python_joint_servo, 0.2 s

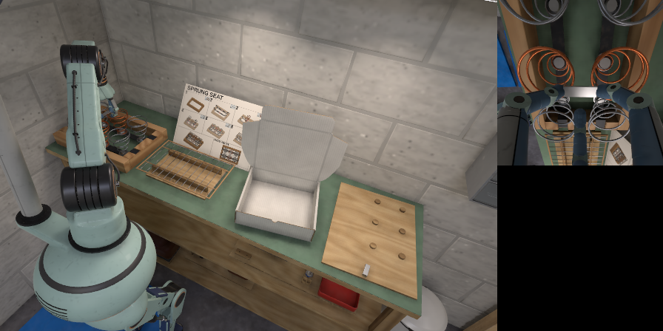R joints -44 47 65 -6 64 77, 443 441 947, -1 -1 -100, 86 -51 0, 40, tips 0 -31 146, 27 16 146, -18 10 143. Torso joints 277. Base. Camera -355 -562 1715, 69 26 -67, 42 -91 7
arm.servo_j([-0.771, 0.816, 1.127, -0.105, 1.115, 1.344])
arm.gripper.move(0.040)
arm.move_thumb(0.000, -0.031, 0.146)
arm.move_index(0.027, 0.016, 0.146)
arm.move_middle(-0.018, 0.010, 0.143)
torso.move(0.277)
base.move(0.000, 0.000, 0.000)

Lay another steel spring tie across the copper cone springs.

arm.servo_j([-0.775, 0.838, 1.109, -0.117, 1.103, 1.354])
arm.gripper.move(0.025)
arm.move_thumb(0.000, -0.023, 0.144)
arm.move_index(0.019, 0.005, 0.143)
arm.move_middle(-0.017, 0.011, 0.143)
